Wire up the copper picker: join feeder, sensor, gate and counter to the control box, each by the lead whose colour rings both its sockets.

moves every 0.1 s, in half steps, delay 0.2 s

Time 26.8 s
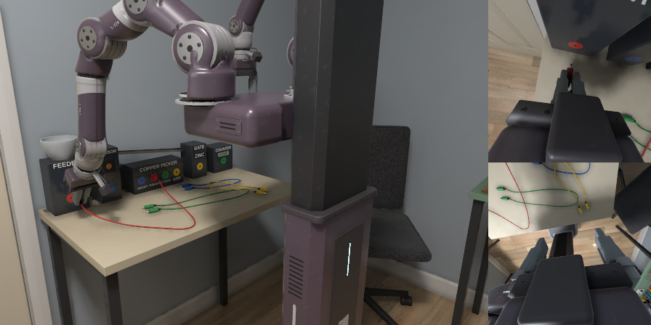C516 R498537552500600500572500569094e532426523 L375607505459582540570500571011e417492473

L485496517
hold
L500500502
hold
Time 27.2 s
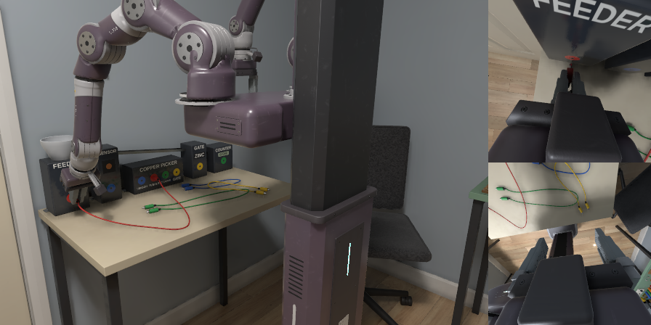C516 R498536552500600500572500569094e532426523 L371607510460582542571500570011e416495475

hold
L502496500
hold
hold
hold
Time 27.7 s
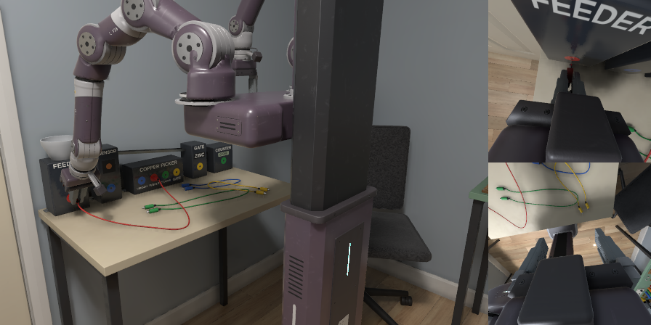C516 R498536552500600500572500569094e532426523 L371607510460581542571500570011e416495475

L498498502
L494498504
L494496506
L495496508
L493498508
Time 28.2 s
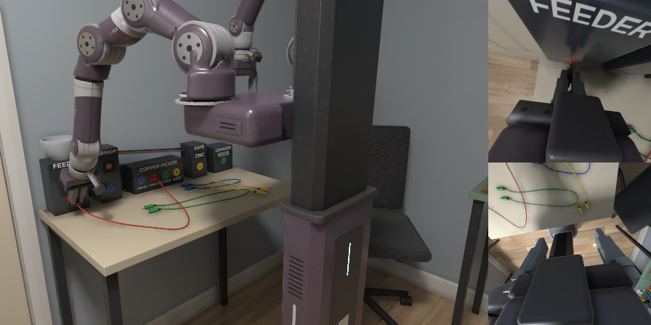C516 R498536552500600500572500569094e532426523 L370607510460582542571499570011e415495475

L491498509
L489496513500502502500
L483494519
L478496520
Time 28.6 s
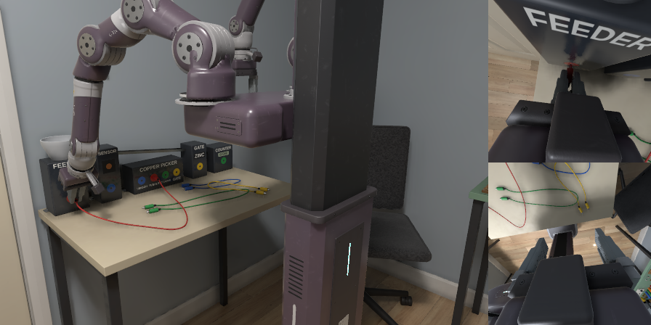C516 R498536552500600500572500569094e532426523 L369607511460582541571499570011e415496476

L476496524
L476496522
L481494517504500504500
hold
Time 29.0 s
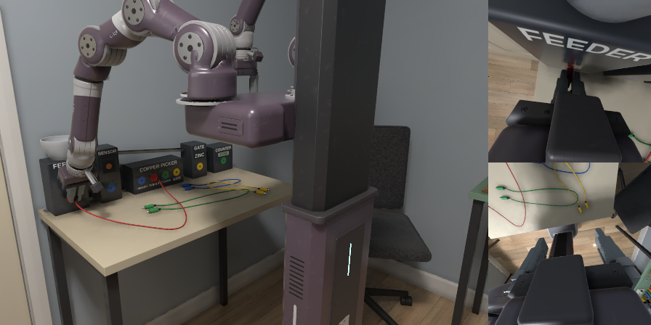C516 R498536551500600501572500569094e532426523 L368607513461583540572500570011e415496477

hold
L487494511
L494496504
L500496500
L502496496
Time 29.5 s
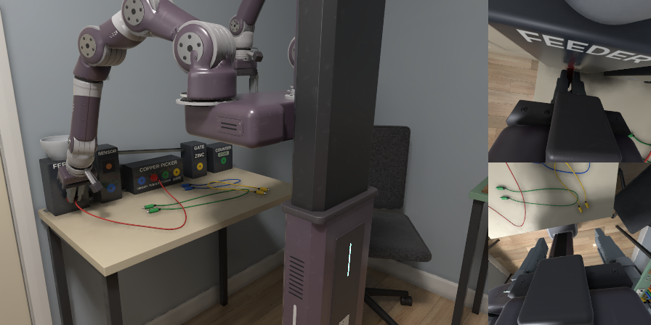C516 R498536551500600501572500569094e532426523 L368607513461583540572500570011e415496477

L504496496
hold
hold
hold
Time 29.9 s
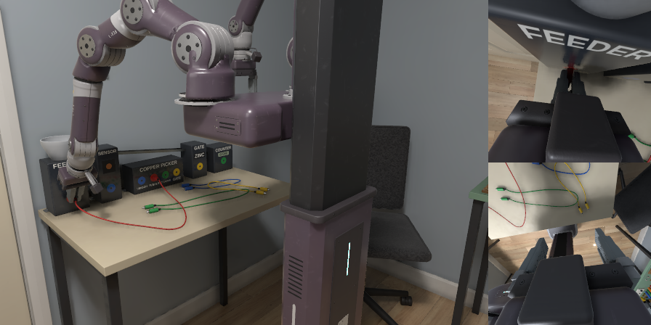C516 R498537552500600500572500569094e532426523 L368607513460582541572500570011e415496476

R506512527506498500493 L504496496500500500515
R510524555512496503481 L506492494
R515534573516492503500 L517470487500498500500
R518542586520490503487 L529450486500496500500
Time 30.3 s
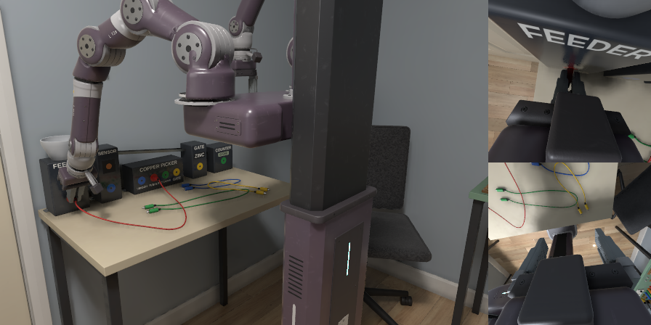C516 R498538554500600502572499570087e532426524 L368607513460582542572500569016e415496476

R520546588522490506500 L548446500500492500500
R522548586520488507485 L567454519500486500500
R526552582517484511500 L577472540500480502500
R528556576517482513482 L582490556500476502500
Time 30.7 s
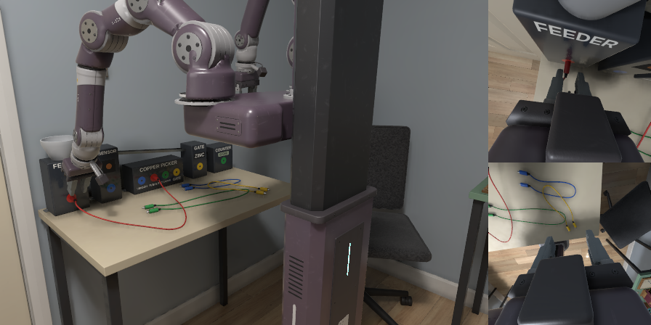C516 R501547572496599515567492574062e527431535 L374599511458582540569500572026e419486476

R529562570517482515500 L584500562500474500500
R530562558514480521497 L582502560500474500500
R525558540512480527500 L580502560500474500500
R521554520508480529500 L580502558500474500500
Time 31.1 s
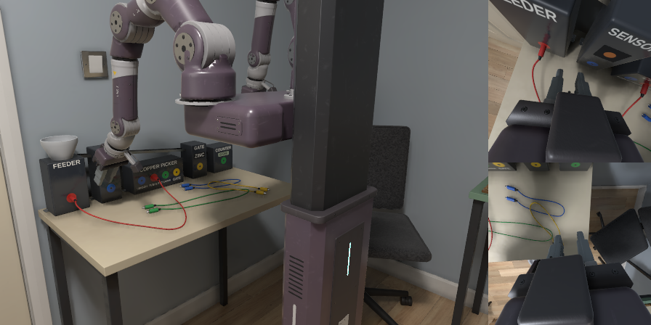C516 R506560588485596524558489580029e526440553 L391595522451581532556500583026e433482490

R516546503506482529500 L580502558502474500500
R511538493506486531500 L580500560502474500500
R505526488504490526500 L580500558500474500500
R503514488503494518500 L580502558500474500500
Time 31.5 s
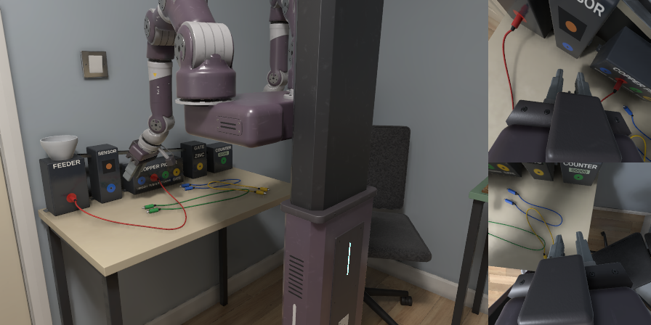C516 R511572594462589526547495588026e535452570 L409596536446581522538500592026e449483505

R501506490501498510500 L578502558500474500500
L578502558502474500500
L578504558502474500500
L576508556500474500500
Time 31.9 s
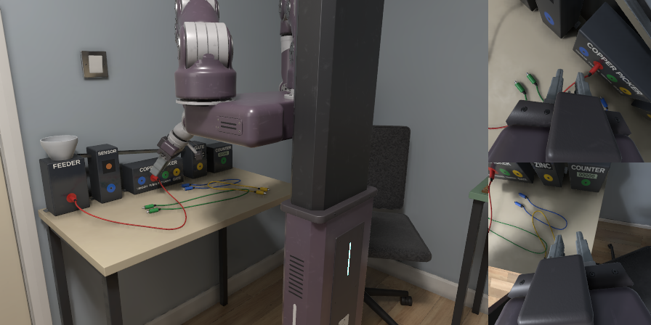C516 R512577593448582525543500590026e542460575 L427597550442580511520501598026e465486517

L571518549500474498500
L565530543500476498500
L550538532502480500500
L533536518502484500500
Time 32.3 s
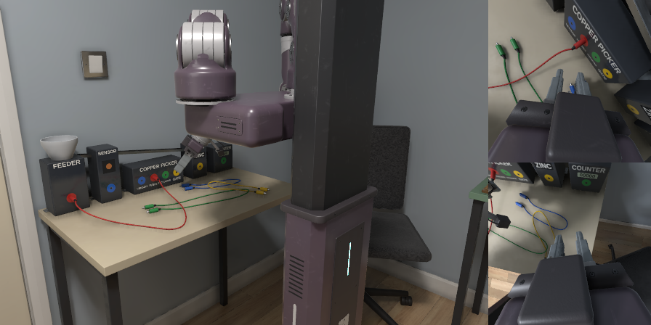C516 R512577592448582525543500590026e542460575 L443599562440580499500501600026e478496523

L516522507
L504508500
hold
L498498498
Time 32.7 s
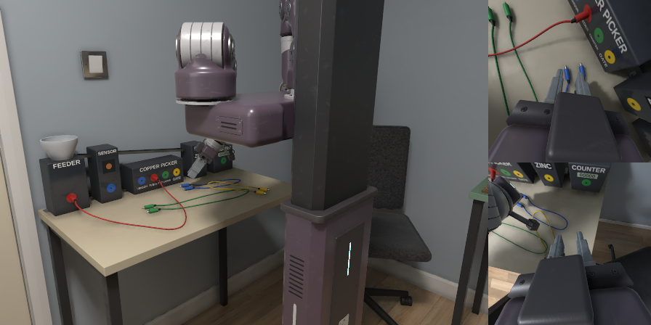C516 R512577592448582525543500590026e542460575 L452606568441580492488501599026e483510524

L498496498500498500500
hold
hold
hold
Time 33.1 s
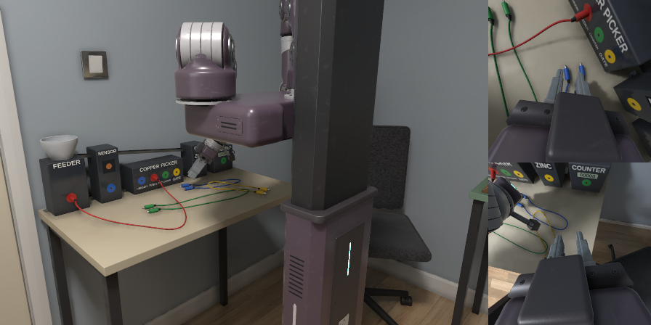C516 R512577592448582525543500590026e542460575 L452606568441580492488500599026e483511524

hold
R500496496 L498498496
R500496494
hold
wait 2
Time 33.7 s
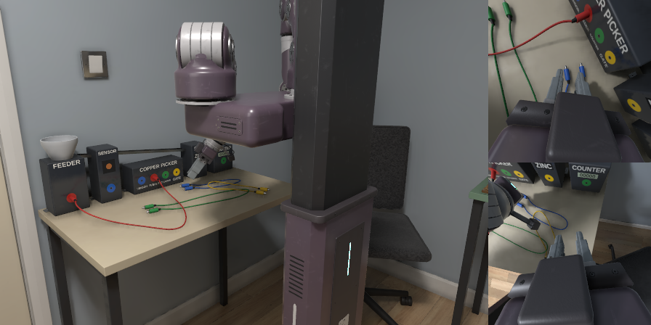C516 R512576592448582525543500590026e542460575 L451606567441580492487500599026e483511524

L496522498502498500505
L492546497
L492548495500498500500
R498496498 L494540496
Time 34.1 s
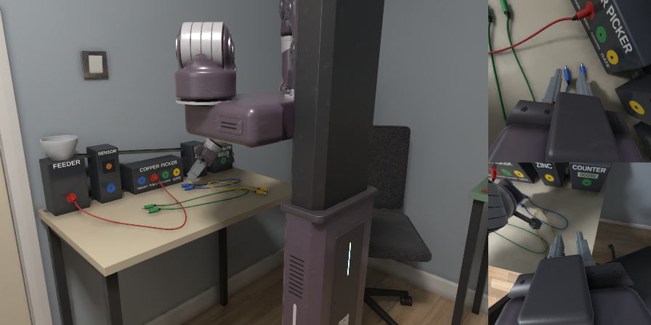C516 R512576592448582525543500590026e542460575 L451610567441580492486500599031e483513523

L496528496
L498516498
hold
R500500498 L500504498500500498469
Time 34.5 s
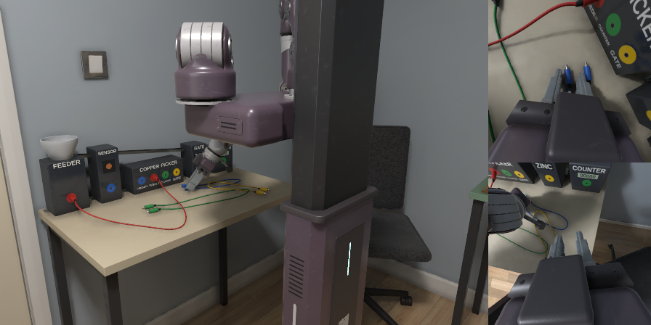C516 R511576592448582525543500590026e542460575 L450618567441580491485500599031e482525521

hold
hold
hold
hold
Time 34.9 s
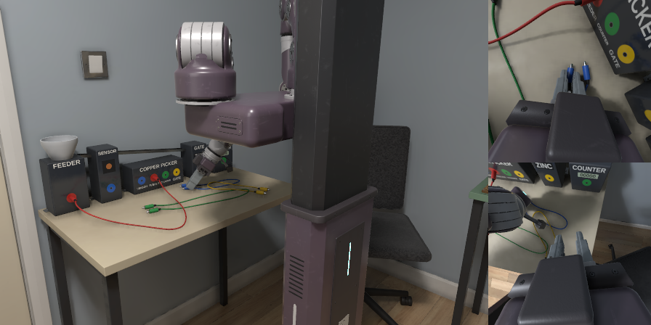C516 R512576592448582525543500590026e542460575 L450618568441580491485500599012e482526520

hold
L498474494500510500500
L497444492500518500500
L485426485500524500500
L470432468498528500500
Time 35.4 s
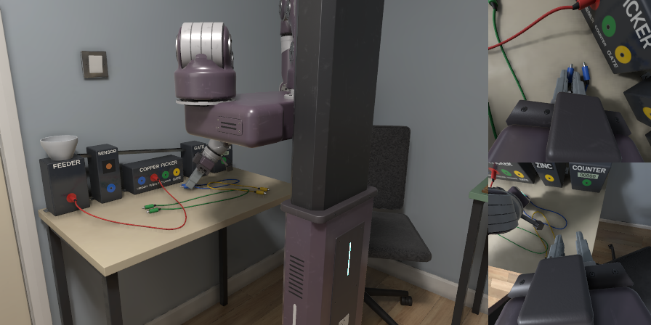C516 R511576592448582525543500590026e542460575 L449614568441580495491499600011e482522522

L450452448498532500500
L435474431500532500500
L427486424500532500500
L427490422498532500500
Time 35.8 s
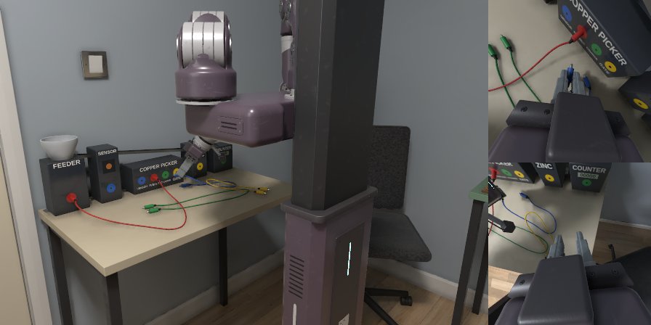C516 R512576592448582525543500590026e542460575 L441603560441580508513500599011e478497523

L429492423500532500500
L429494425500532502500e430482443
L429494425500532502500e424488436
L429494427500532500500e419490434
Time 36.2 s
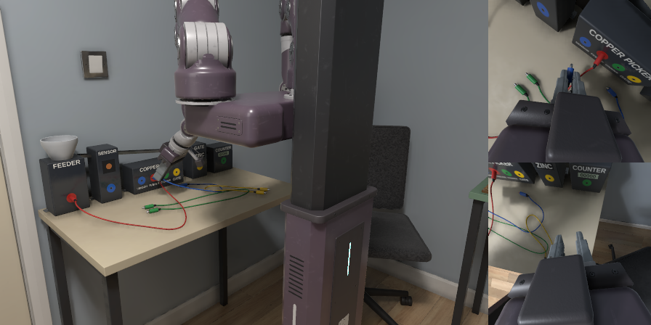C516 R511576592448582525543500590026e542460575 L425601543445581522537500593011e463488514

Re500500502 L429500435500532500500e419498432
L430510447500532500500
L436524475500532500500
L442534500500528500500
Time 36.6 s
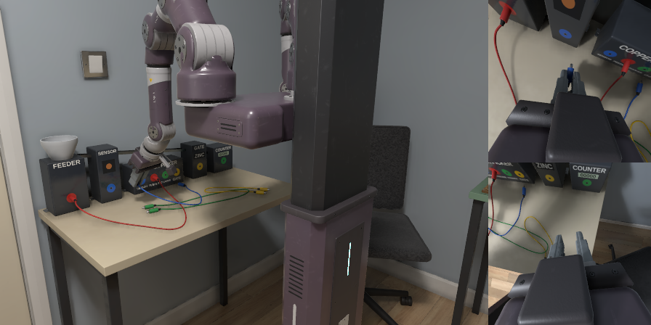C516 R512576592448582525543500590026e542460575 L409601529452581534558500582011e446486500

L455526515500518502500
L468512520500508502500
L478502520
L483496519
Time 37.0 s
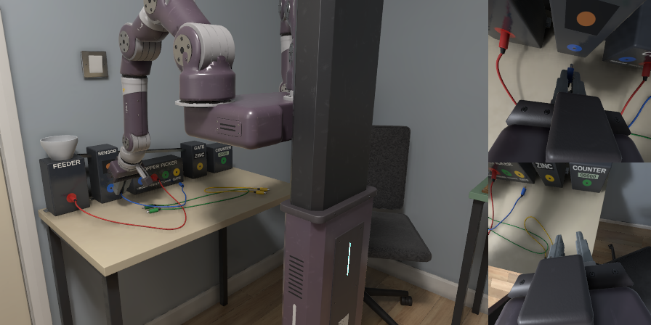C516 R511576592448582525543500590026e542460575 L397607529458581542571500571011e434493492

hold
L498498502
hold
hold
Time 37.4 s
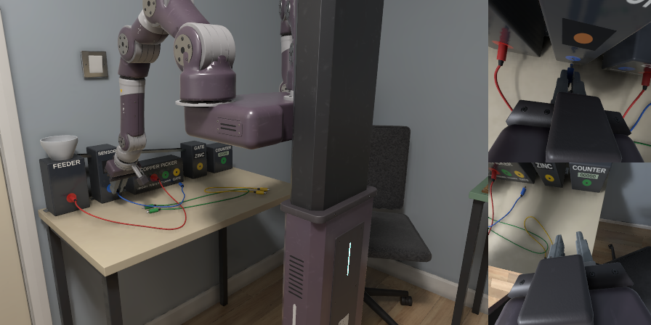C516 R511576592448582525543500590026e542460575 L394607532458581542571501570011e433494493

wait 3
L500500500
hold
hold
L502498498
hold
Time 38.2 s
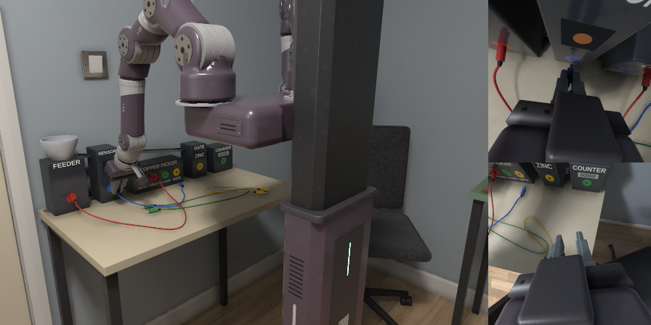C516 R511576592448582525543500590026e542460575 L394607532458581542571501570011e433495493

L500498498500502500500
L496498502
L494498506
L494498506
L493498508
L491498509
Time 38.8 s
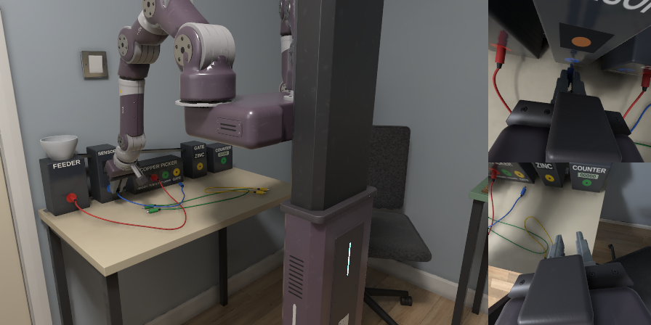C516 R511576592448582525543500590026e542460575 L394607533458581542572501570011e432495493

L489498509
L485496513502502500500
L481496519
L478496520
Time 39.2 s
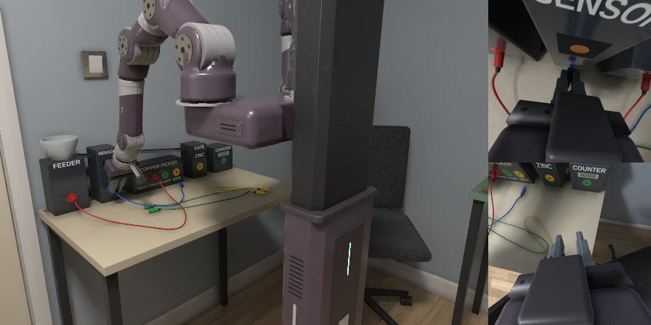C516 R512576592448582525543500590026e542460575 L392607534459581541572501570011e432495493

L476494524
L478494520
hold
hold
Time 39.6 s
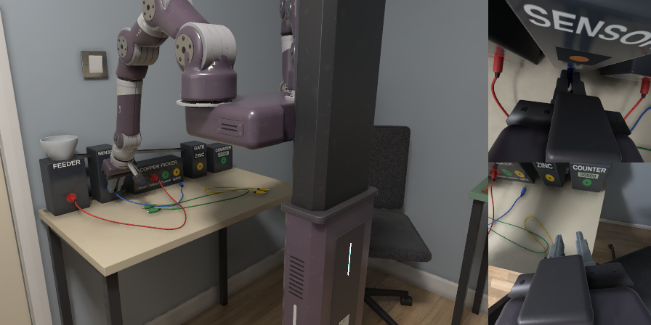C516 R512576592448582525543500590026e542460575 L391607536461582541572500569011e431496494

hold
L483492517
L485490515
L483490519
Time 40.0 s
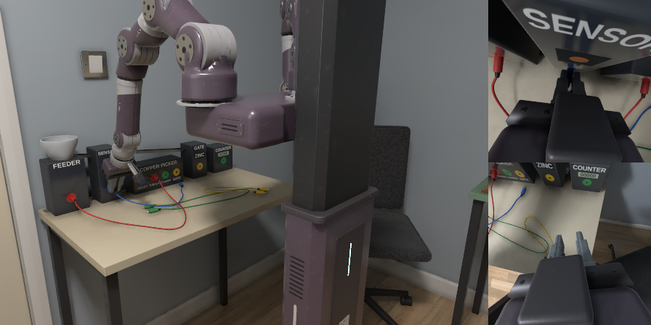C516 R512576591448582525543500590026e542460575 L391607536461583541572500569011e431496494

L478490522
L474490526
L472490528508500507500
L474492526
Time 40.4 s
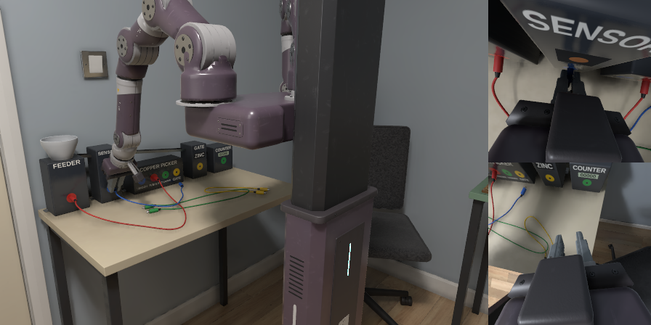C516 R512576592448582525543500590026e542460575 L391607536461583540572500569011e431496494

L474494524
L474496524
L474498524
L474496526
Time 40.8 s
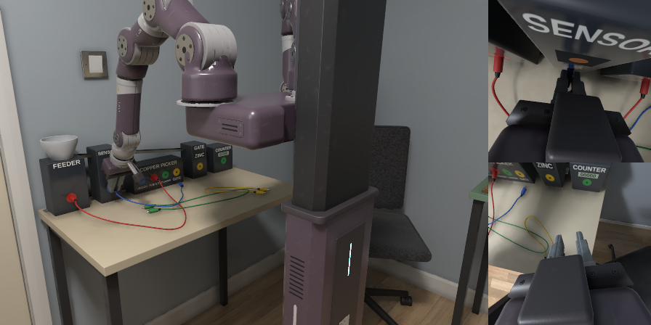C516 R512576591448582525543500590026e542460575 L391607536461583540572500569011e431496494

L472494528
hold
hold
hold
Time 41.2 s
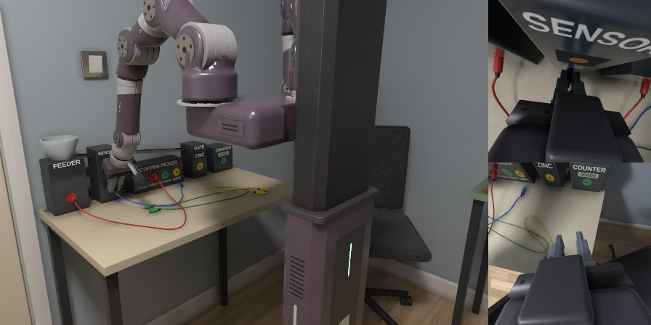C516 R512576591448582525543500590026e542460575 L391607536461583540572500569011e431496494

L485494515
L494496506
L500496500
L502496496
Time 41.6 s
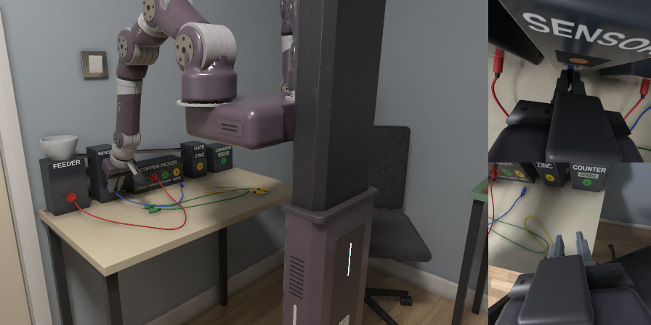C516 R512576592448582525543500590026e542460575 L391607536460582541572500569011e431496494

hold
hold
L502496496502500500515
hold
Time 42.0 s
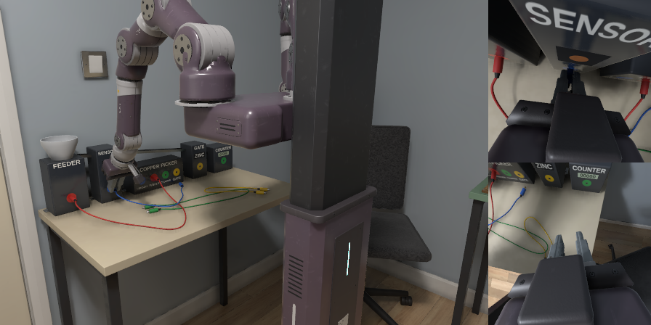C516 R511576592448582525543500590026e542460575 L391607536459581542572500569011e431496493

hold
L502500498
L506488494
L517464485
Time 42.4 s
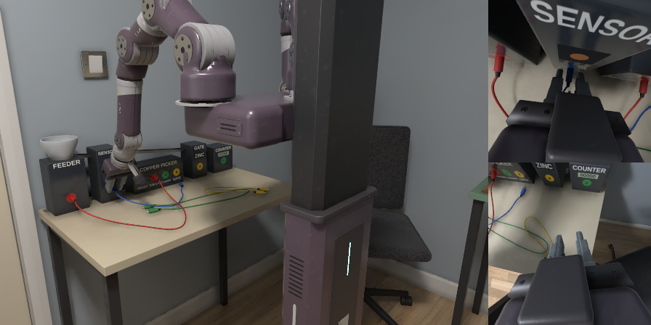C516 R512576592448582525543500590026e542460575 L391607536459580543572500569026e431495493

L535448489500502500500
L554448508500506502500
L566462531500508502500
L570484551500510500500
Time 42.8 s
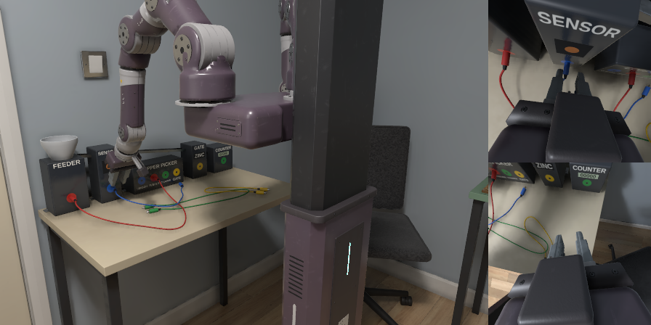C516 R511576592448582525543500590026e542460575 L397599534459580543573500569026e434488492

L569498565500512500500
L571502569500512500500
L571502569500512500500
L571502567502512498500
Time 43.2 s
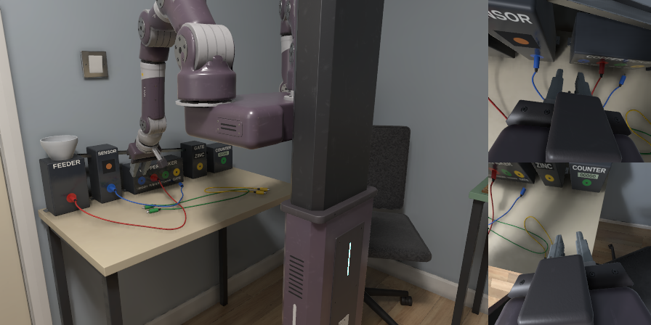C516 R511576592448582525543500590026e542460575 L412596546462580546578501563026e444484499

L571504565502512498500
L571506565502514500500
L566512561502516500500
L560524557500516500500
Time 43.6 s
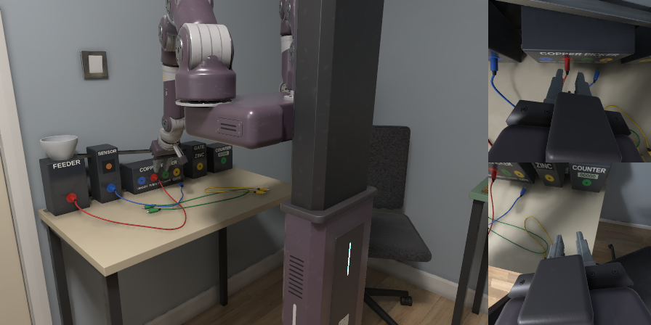C516 R512576592448582525543500590026e542460575 L428597562466580550583500556026e455486507

L551534544500516500500
L538536529502516498500
L523528516502512498500
hold
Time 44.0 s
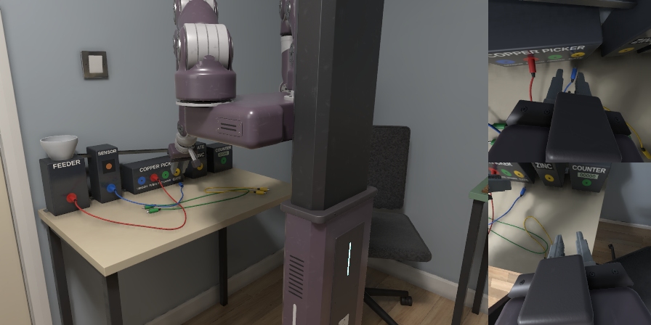C516 R512576592448582525543500590026e542460575 L440604573472580553589501546026e462493513

hold
L500498498
hold
hold
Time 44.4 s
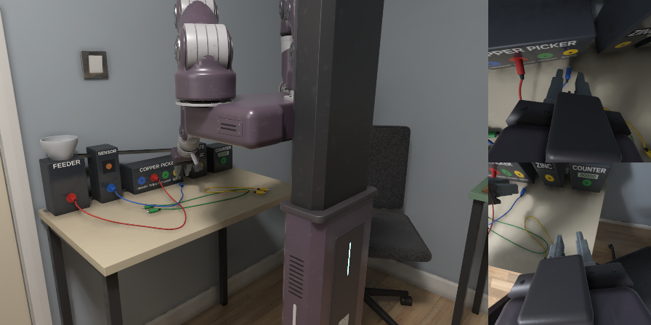C516 R512576592448582525543500590026e542460575 L442606574474580554590500543026e463497514

hold
L496522502500504500500
L495544508500508500500
L495548508
L498540506502504500500
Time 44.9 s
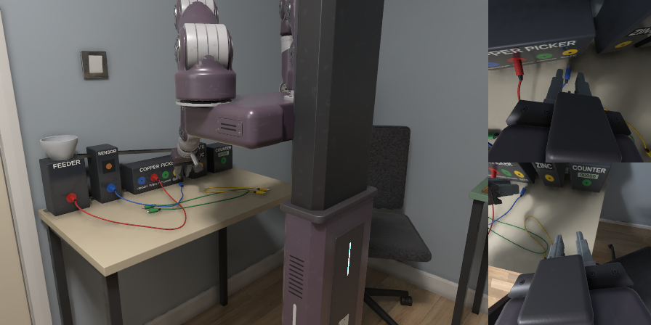C516 R512576592448582525543500590026e542460575 L442608575475580555591500542026e463500514

L500528502
L500514498
L500498498
hold
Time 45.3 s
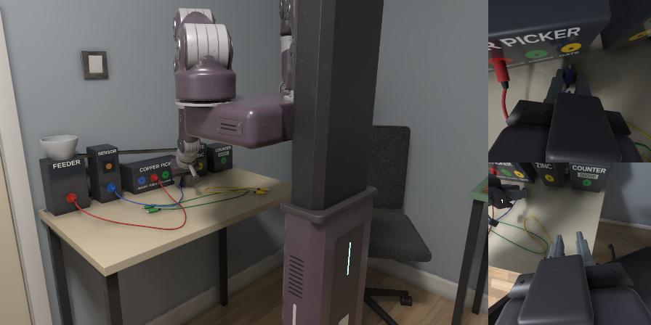C516 R511576592448582525543500590026e542460575 L441618577477580556592500539026e462509514

hold
hold
hold
L500498498500500500473
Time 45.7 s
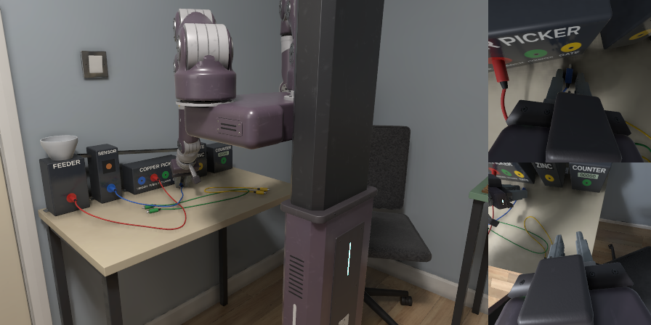C516 R512576592448582525543500590026e542460575 L441617577477580556592500539026e462509514

hold
hold
hold
hold
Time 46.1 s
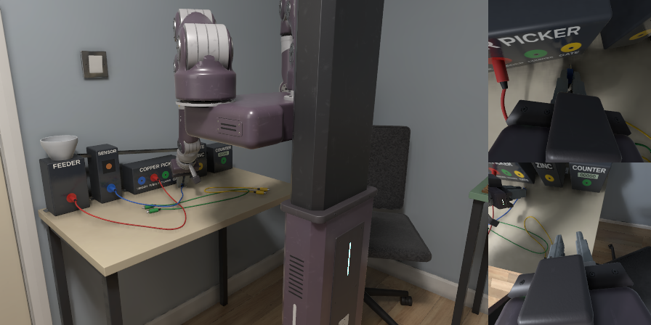C516 R512576592448582525543500590026e542460575 L441618577477580556592500539011e462510514

hold
L498466496500492500500
L497434492500482500500
L488426471500478500500
L478432446500478500500
L466454419500482500500
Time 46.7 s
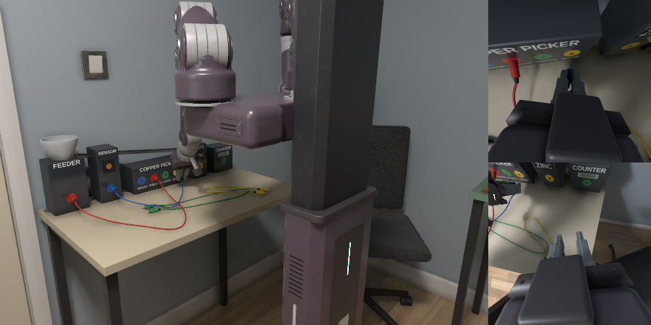C516 R511576592448582525543500590026e542460575 L441609576472580554589500546011e463502515

L459478403500486502500
L453492396500488502500
L449502402498486500500
L440520439498480500500
